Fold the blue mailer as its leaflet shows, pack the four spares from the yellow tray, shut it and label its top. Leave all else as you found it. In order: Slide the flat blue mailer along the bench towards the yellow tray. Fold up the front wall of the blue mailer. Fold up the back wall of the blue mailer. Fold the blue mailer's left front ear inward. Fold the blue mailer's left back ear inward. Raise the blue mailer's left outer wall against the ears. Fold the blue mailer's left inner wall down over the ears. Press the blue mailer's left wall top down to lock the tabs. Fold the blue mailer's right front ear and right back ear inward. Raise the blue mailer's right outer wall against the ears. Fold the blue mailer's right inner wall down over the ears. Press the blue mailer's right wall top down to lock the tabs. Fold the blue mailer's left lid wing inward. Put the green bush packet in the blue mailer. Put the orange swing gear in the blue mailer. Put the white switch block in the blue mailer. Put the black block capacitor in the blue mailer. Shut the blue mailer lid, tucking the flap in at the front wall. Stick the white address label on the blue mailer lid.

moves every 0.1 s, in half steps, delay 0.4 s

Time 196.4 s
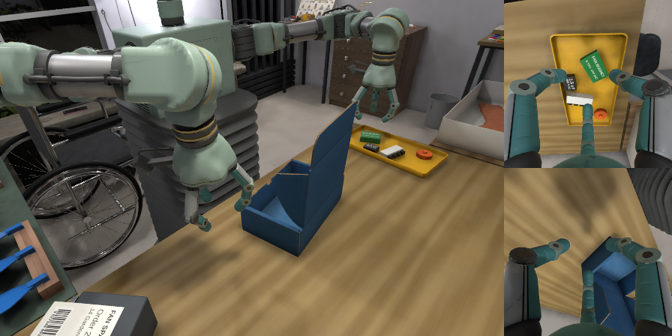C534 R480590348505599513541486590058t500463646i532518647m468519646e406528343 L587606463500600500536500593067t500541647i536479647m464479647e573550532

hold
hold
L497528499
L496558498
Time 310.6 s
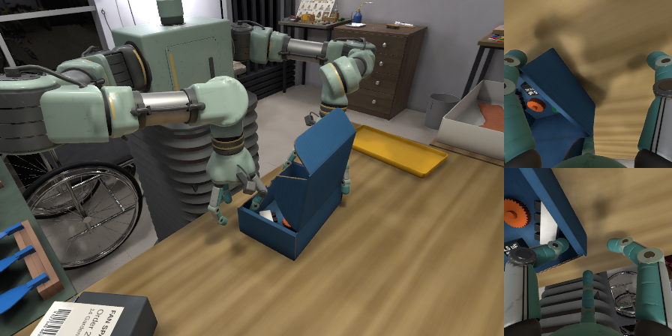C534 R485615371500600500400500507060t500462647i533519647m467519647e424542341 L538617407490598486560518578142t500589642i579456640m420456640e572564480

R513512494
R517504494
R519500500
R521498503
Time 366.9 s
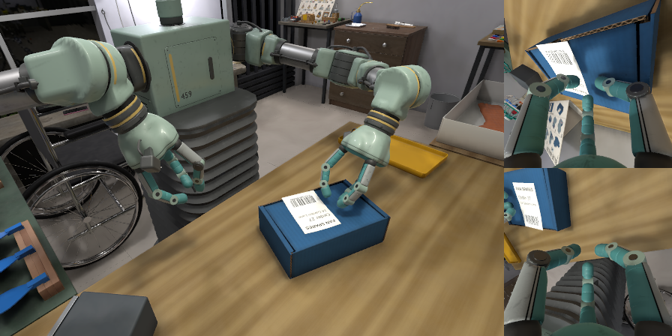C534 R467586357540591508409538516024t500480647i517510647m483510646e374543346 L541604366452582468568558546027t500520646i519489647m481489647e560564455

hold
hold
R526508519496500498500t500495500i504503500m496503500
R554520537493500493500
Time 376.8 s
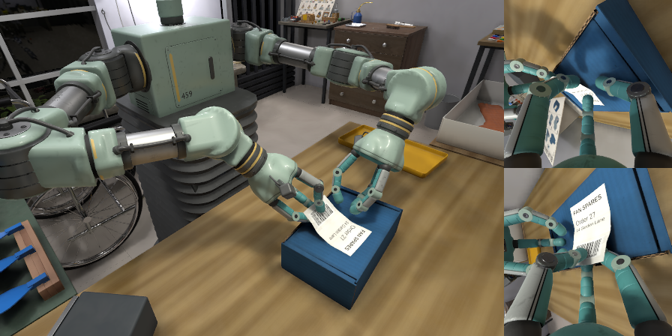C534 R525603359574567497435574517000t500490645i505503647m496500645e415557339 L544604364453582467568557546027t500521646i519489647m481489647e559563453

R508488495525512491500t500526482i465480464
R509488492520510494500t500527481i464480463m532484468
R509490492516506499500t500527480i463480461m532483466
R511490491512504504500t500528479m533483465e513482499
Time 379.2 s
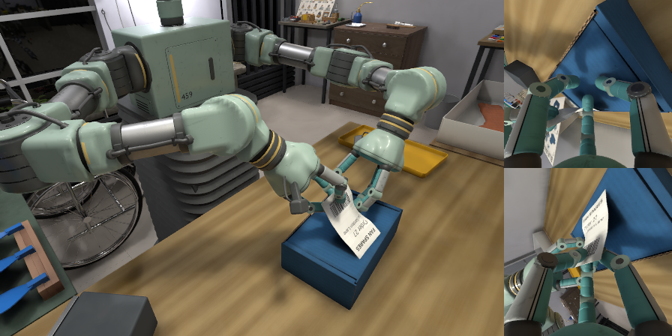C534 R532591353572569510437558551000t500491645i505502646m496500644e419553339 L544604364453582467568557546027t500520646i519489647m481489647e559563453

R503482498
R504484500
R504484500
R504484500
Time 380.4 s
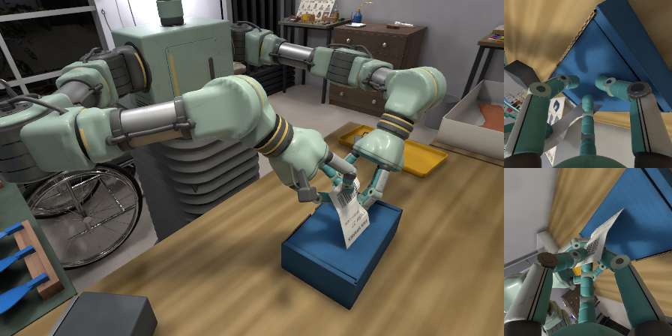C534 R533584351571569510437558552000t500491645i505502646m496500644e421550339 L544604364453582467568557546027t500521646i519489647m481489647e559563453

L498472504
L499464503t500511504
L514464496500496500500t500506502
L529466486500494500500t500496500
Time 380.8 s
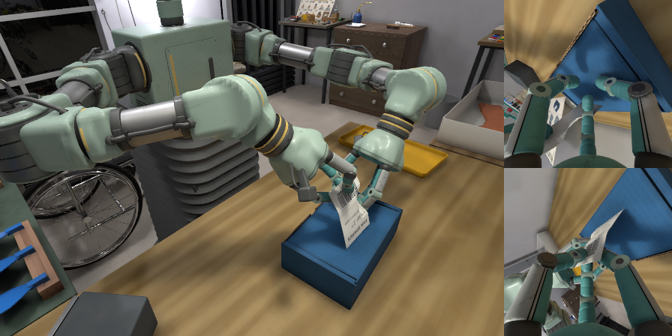C534 R534585351571569510437558552000t500491645i505502646m496500644e421550339 L543603364453582467568557546029t500524646i519489647m481489647e559563453

L544476479t500490497
L551484475t500489497
L539492483
hold
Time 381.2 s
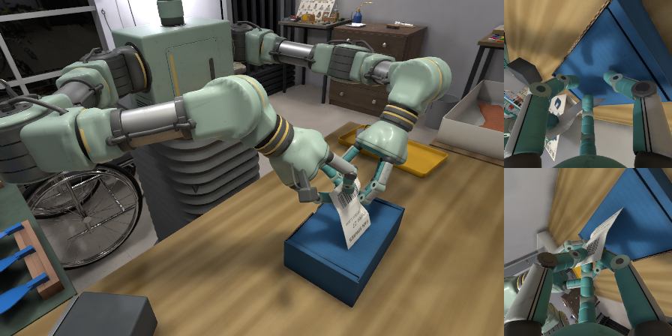C534 R534585351571569511437558551000t500491645i505502646m496500644e421550339 L545598363453582467567557547035t500533650i519489647m481489647e558559451

L506496501
hold
hold
hold
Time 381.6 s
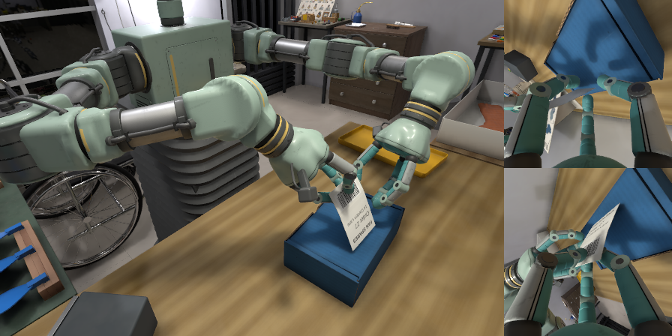C534 R534585351571569511437558552000t500491645i505502646m496500644e421550339 L552597359454582467567557548028t500523647i519489647m481489647e552555444

hold
hold
L495498508
hold
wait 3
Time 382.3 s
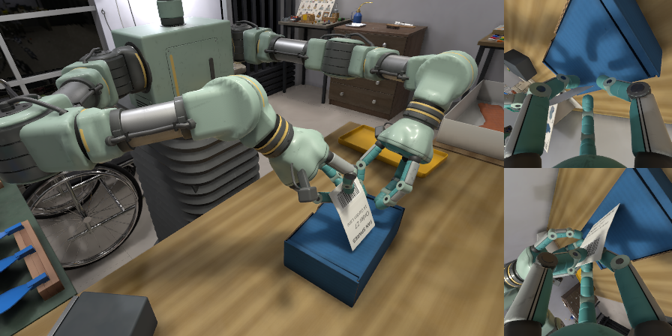C534 R534585351571569511437558552000t500491645i505502646m496500644e421550339 L552597359454582467567557548028t500523647i519489647m481489647e552554444

R512496500496494505500
R523496495489488509500
R531498492486484511500
R527504495488484510500
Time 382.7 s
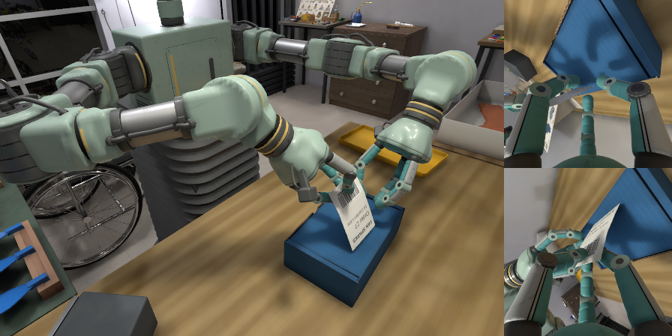C534 R534585351571569511437558552000t500491645i505502646m496500644e421550339 L552597359454582466567557548028t500523647i519489647m481489647e553555445

R514510500
R502518506495494503500
R489524512
R480526517
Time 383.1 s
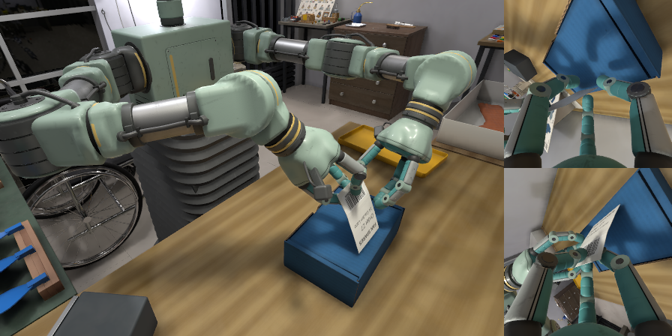C534 R537585350567573511430557543000t500491645i505502646m496500644e427548341 L552597359454582466567557548028t500523647i519489647m481489647e553555445

R475530520
R474532523
R476536522
R478538521
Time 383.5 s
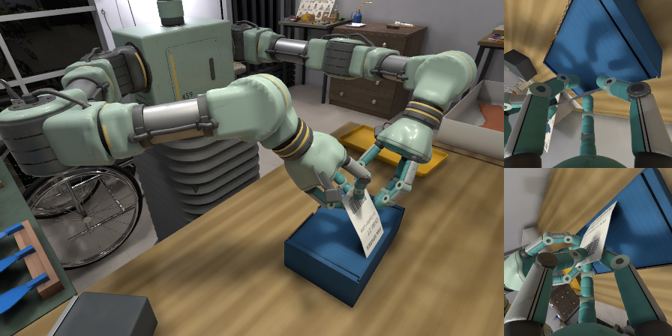C534 R537589351566575512428557540000t500491645i505502646m497500644e428549341 L552597359454582466567557548028t500523647i519489647m481489647e553555445

R480540520
R481542519
R484542515e494518499
R487538513e494516499
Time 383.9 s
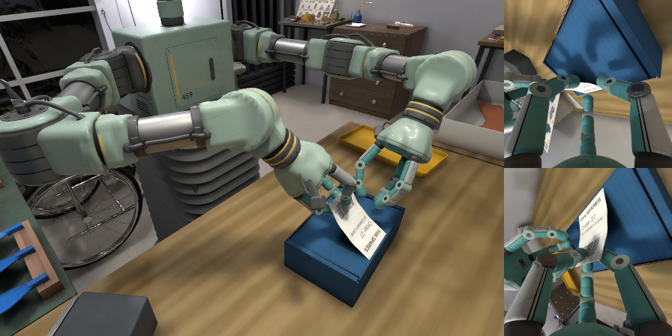C534 R533595354566575511428557541000t500491645i505502646m497500644e424552340 L552597359454582466567557548028t500523647i519489647m481489647e553555445

R492526510e500512500 Le494502490
hold
hold
hold
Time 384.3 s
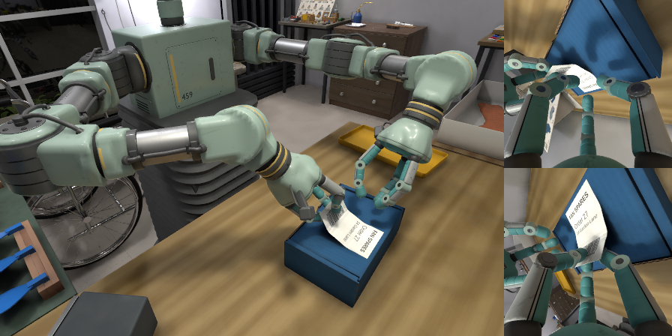C534 R530601356566575511428557540000t500491645i505502646m497500644e422555339 L552597359454582466567557548028t500523647i519489647m481489647e553555445

hold
hold
hold
R498496504
hold
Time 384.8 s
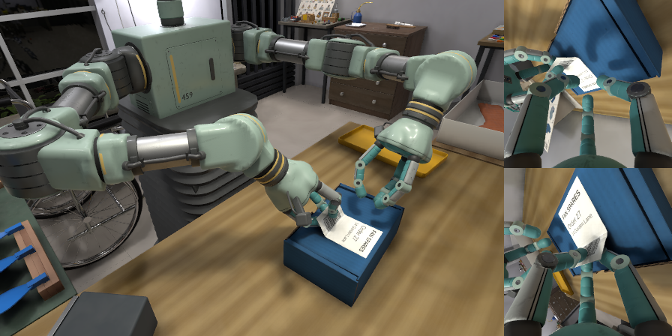C534 R530604356566575512428557540000t500491645i505502646m497500644e422556339 L552597359454582466567557548028t500523647i519489647m481489647e553555445

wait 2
L492498495500498500500
L485500481500496500500
L466502450500490500500
L452506428500484500500
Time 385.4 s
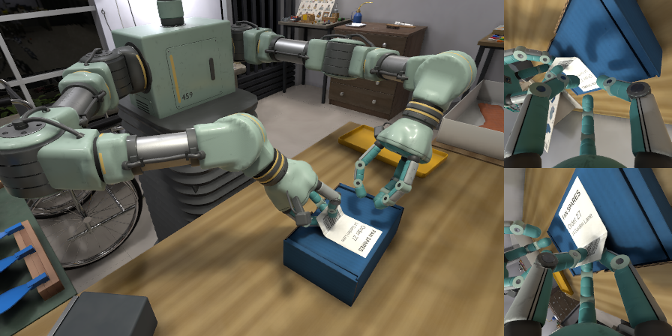C534 R530603357566575512428557540000t500491645i505502646m497500644e421556339 L552597359454582466567557548028t500523647i519489647m481489647e553555445

L444510422500480500500
L448514433499480498500
L463520460499484498500
L479526482e459510472
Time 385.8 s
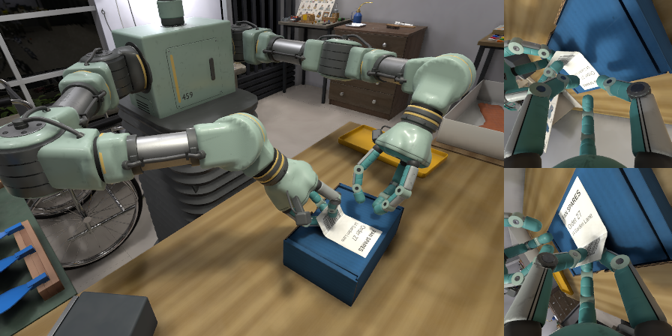C534 R530603357566575512428557540000t500491645i505502646m497500644e421556339 L549597353455582465564557551028t500523647i519489647m481489647e546554438

L490534499e468514480
L492534505i501499500e476516484
L490528506e485516491
L491520508i502499500e486512490
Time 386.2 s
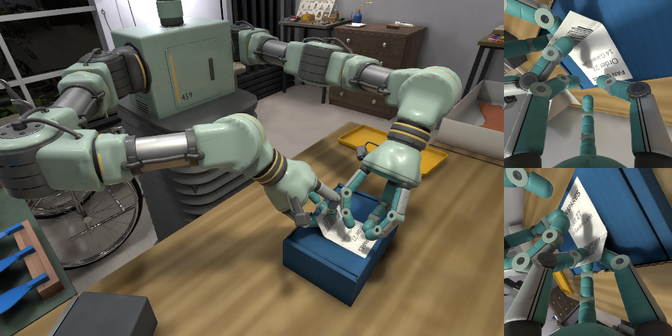C534 R529603356566575512428557541000t500491645i505502646m497500644e421556339 L543601343459582461559557557027t500523647i518490647m481489647e535554430

L493516507t500505502
Rm533483465 Lt500508503i502499500
Lt500510504
Lt500512505
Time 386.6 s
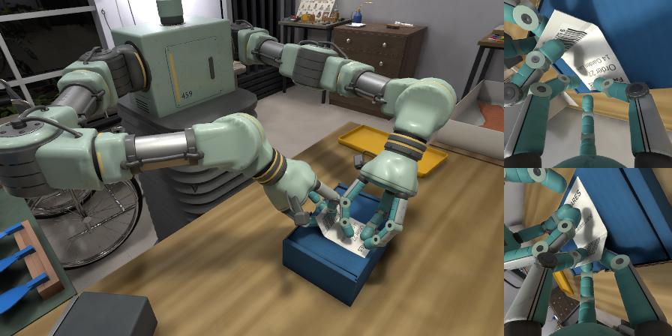C534 R530603356566574511429557541000t500491645i505502646m497500644e421556339 L543604343459582460559557557023t500516644i518489647m481489647e531555428

Lt500514506i502499500
Lt500515506
Rt500515491i478488483m519490485 Lt500517506
Rt500501500i499500500m501500500 Lt500518507
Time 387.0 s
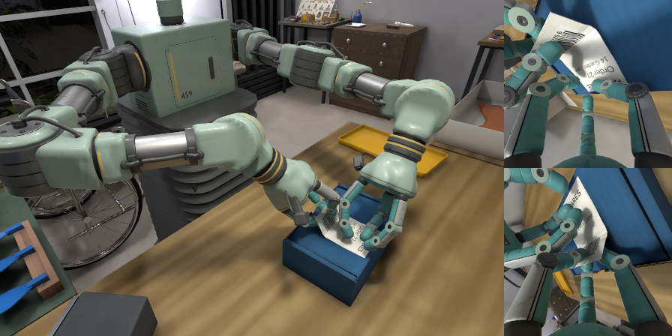C534 R530603356566574511429557541000t500491645i505502646m497500644e421556339 L543605343459582460559557557023t500515643i519489646m481489647e530555427

Rt500499500i501501500m499501500 Lt500519507
Rt500497500i502501500m498501500 Lt500520507i503499501
Rt500496500i502500499m497501500 Lt500521507i503498501
Rt500492500i507504498m490505500 Lt500522507
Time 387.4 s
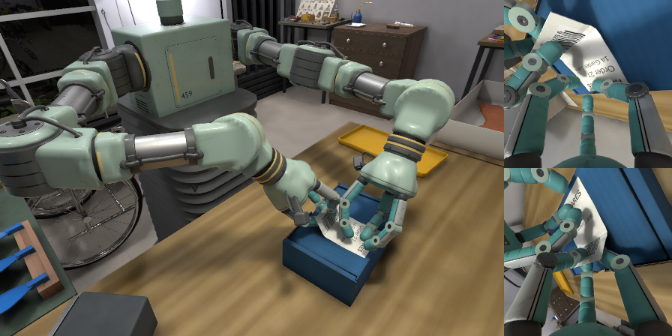C534 R529603356566574511429557541000t500490645i507504647m496501645e421556339 L543604343459582460559557557023t500516644i518489646m481489647e530555427

Rt500489501i507504499m488507501 Lt500523507i504498501
Rt500487502m486508502 Lt500524506
Rt500486503m486507503 Lt500524506
Rt500486503m487507504 Lt500525506i508498501
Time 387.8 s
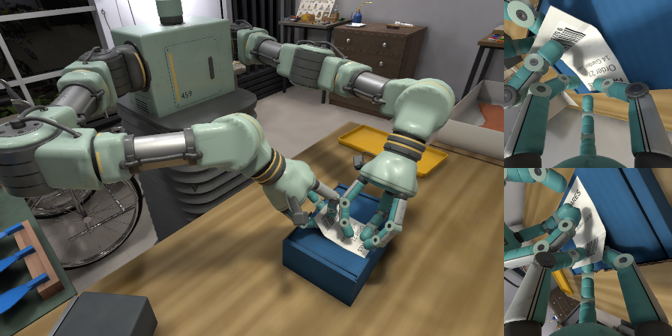C534 R529603357566574511429557541003t500488644i510505647m495503644e421556339 L543604343459582460559557557023t500517645i517489646m481489647e530555427

Rt500487504i500501500m488506504 Lt500525506
Rt500488504 Li510497502
Rt500489503m491504503 L491518501499500498500i511497502
Rm501499501 L491518501i511496502
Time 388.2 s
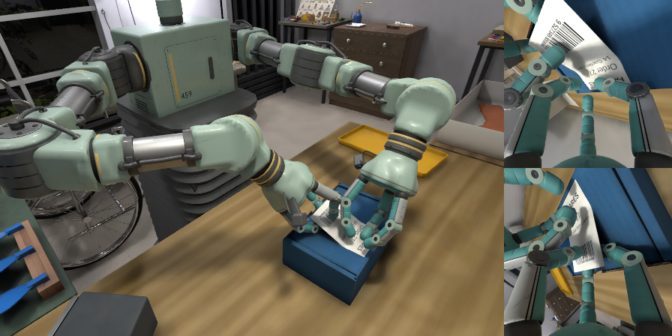C534 R529604356566574511429558541021t500480645i516508647m485509645e420556339 L543604343458582460559558557023t500519645i515490646m481489647e531554427

Rt500491502m506497499
Rm507496498 Li511496502
Li511495501
Lt500524505i511495501
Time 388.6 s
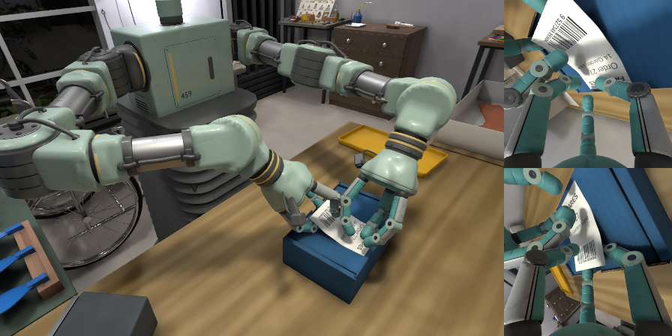C534 R529604357566574511429558541029t500478646i515509647m477513648e420556339 L543604343458581460559558556024t500520645i517490646m481489647e531555428

Rm502499500 Li511495501
hold
Lt500524506
R507494503t500481502i509505500m492505500 Li511495501
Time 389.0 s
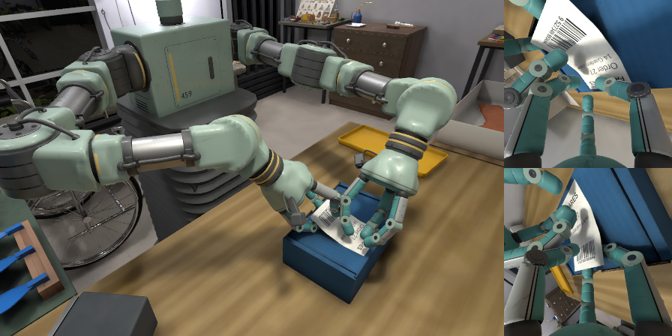C534 R528604357567574511429558541024t500478646i515509646m483509646e420556339 L543604343457581460559558556025t500520645i518490646m481489647e532555428

R498492511t500470500i516509500m484509500 Li512495501
R486488516500498504500t500465499i516509500m483510500
R474480512497496507500t500466498i515510501
R459470495495492510500t500472498i514511502 Li511498502
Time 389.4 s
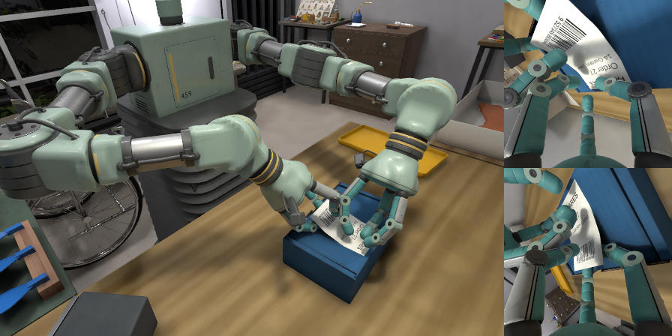C534 R528604357567574511429558541025t500477646i517510646m484509646e420556339 L543604343457581460559558556026t500520645i518489646m481489647e532555428

R438458466492486517500t500478498i513511502m498501500 Lt500522505
R420448437488480522500t500485499i510509501 Lt500521505i507501501
R409442416484478524500t500490500i500501500 Li505504501
R402444413486476526500t500500501i496497500 Lt500520505i501503500
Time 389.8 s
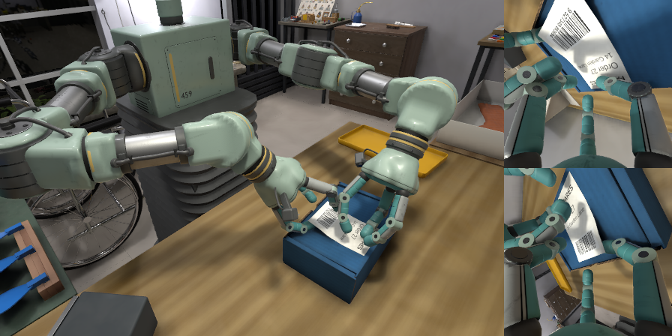C534 R524602359565575511428557540064t500452646i530516646m467519647e417555339 L543603344457581460558559556031t500522646i523485647m481489647e532554428

R401444411486476526500t500518502 Lt500519505i493503499
R404446416486478526500t500522502 Lt500519505i491502499
R415450426486480523500t500518501 Lt500519505
R433460443488484519500i499499500 Lt500518505
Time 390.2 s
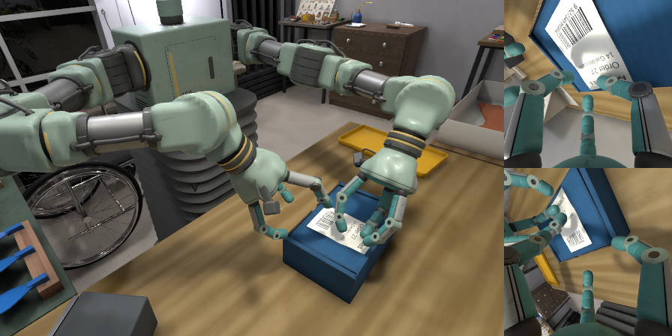C534 R510594348554583512418550527078t500439645i536522647m467519647e408547339 L542603343459582460559557557034t500522646i528487648m481489647e531554427

R459476465
hold
Lt500518506
Lt500517506
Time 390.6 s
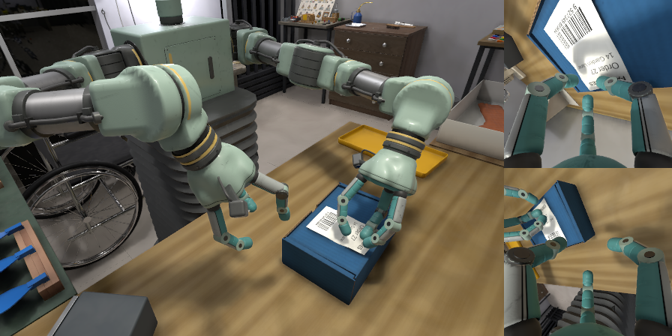C534 R495587335542590511410540514061t500461647i534519647m467519647e401539340 L542603343459582460559557557028t500522645i520489647m481489647e530554427

hold
hold
hold
hold
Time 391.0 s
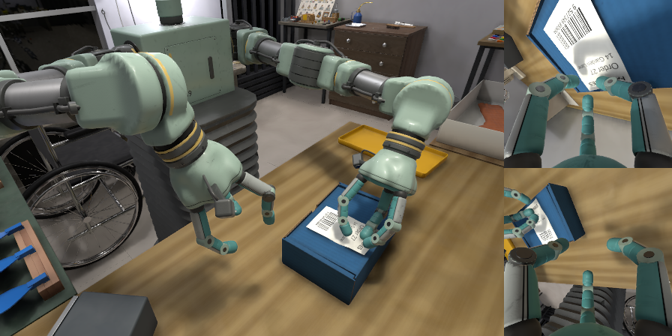C534 R492585333539591511408538512060t500462647i533519647m467519647e401538340 L542604343459582460559557557027t500521645i520489647m481489647e530554427

R503500501
hold
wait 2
L494502506e511508507
L494488506e516502511
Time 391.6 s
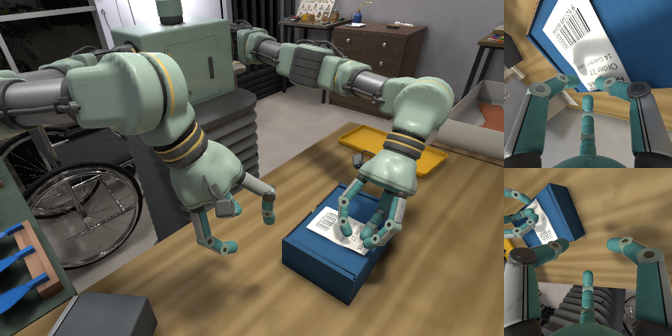C534 R493586333539591510408538512060t500462647i533519647m467519647e401538340 L542604343459582460559557557027t500520645i520489647m481489647e530554427

L494474506t500518505e508492505
L496468509e511488507
L495470515t500511502
L484480524t500504501
